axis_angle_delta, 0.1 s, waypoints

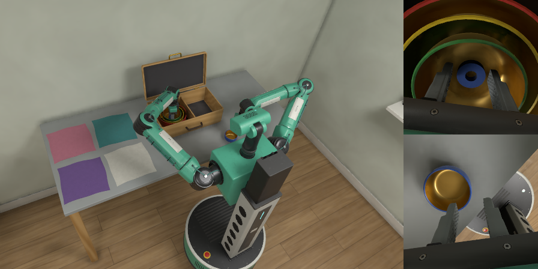R 330 -190 906, 1 1 -100, -70 -71 -1, 35. L 652 128 861, 1 0 -100, 97 -25 1, 49. Base. Camera -589 790 2293, 53 -40 -75, -50 -86 11

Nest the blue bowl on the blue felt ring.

right position: 0.0 0.1 0.0
left position: 0.0 -0.1 1.4; rotation: -0.37 -0.93 0.03 0.1
